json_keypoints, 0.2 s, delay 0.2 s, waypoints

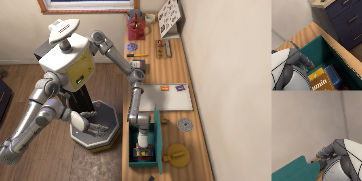R 492 -271 1332, 44 65 -62, 87 -47 14, 104, tips 9 -10 133, 25 112 135, 7 113 135, -11 113 131. L 678 -174 927, -3 -2 -100, -52 85 0, 73, tips 9 10 133, 16 -111 135, 7 -47 80, -11 -44 71. Base. Camera 841 -523 2194, -28 48 -83, 87 50 0
{"right": {"points": [439.0, -349.2, 1406.3, 438.3, -242.4, 1323.7, 546.4, -300.2, 1340.9], "thumb": [8.8, -9.9, 133.1], "index": [24.9, 112.2, 134.9], "middle": [6.5, 112.7, 135.3], "ring": [-11.4, 113.1, 131.4]}, "left": {"points": [681.0, -171.9, 1046.9, 653.7, -134.8, 926.8, 701.8, -213.9, 927.1], "thumb": [8.8, 9.6, 133.2], "index": [16.0, -111.2, 134.5], "middle": [6.7, -47.1, 80.0], "ring": [-11.0, -43.7, 71.0]}, "base": [0.0, 0.0, 0.000]}

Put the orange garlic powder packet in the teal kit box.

{"right": {"points": [439.1, -349.3, 1406.2, 438.5, -242.6, 1323.5, 546.5, -300.3, 1340.8]}, "left": {"points": [681.3, -171.1, 1086.9, 653.5, -134.6, 966.6, 702.0, -214.1, 967.3], "thumb": [8.4, 9.3, 133.9], "index": [16.0, -112.2, 134.6], "middle": [6.7, -46.9, 78.7], "ring": [-11.0, -43.7, 71.1]}}
